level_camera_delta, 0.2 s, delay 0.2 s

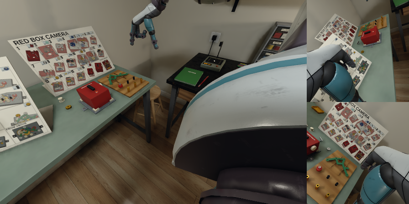R -52 187 649, 0 100 0, -91 0 41, 85, tips 21 -14 152, 21 129 153, 9 55 93. L -480 187 46, 0 100 3, -10 3 -99, 82, tips 22 12 152, 22 -127 153, 8 -54 94. Base. Head -66 43. Camera 416, 0 68 73, 100 0 0

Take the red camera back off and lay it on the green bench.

R501500500500500500501t500500500i501500500m500500500 L500500500500500500501t500500500i500500501m500500500 B492435454 E501500
